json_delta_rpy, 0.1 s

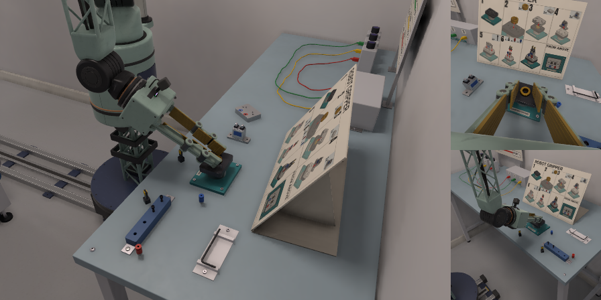R 625 -409 79, 80 16 -58, 19 -98 0, 41. Camera 928 -1038 629, -31 73 -61, 91 41 2

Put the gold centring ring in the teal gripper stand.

{"arm": {"position": {"x": -3.1, "y": -0.3, "z": 2.5}}}
